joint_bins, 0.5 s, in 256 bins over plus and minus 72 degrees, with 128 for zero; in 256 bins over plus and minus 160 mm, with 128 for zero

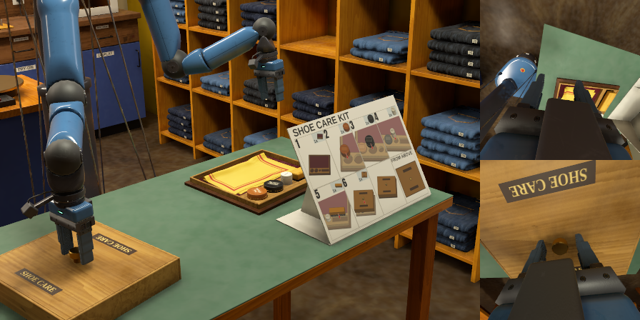R joints 54 26 64 0 -90 -127, 386 -628 79, 0 0 -100, 96 -28 0, 60. L joints 15 7 111 0 -112 54, 470 323 183, 10 3 -99, 93 -36 9, 60. Torso joints 801. Base. Camera 1227 -1589 767, -39 85 -37, 91 41 -3

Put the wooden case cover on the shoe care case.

128 129 125 128 130 127 53 128 128 128 128 128 128 162 128 128 128 128
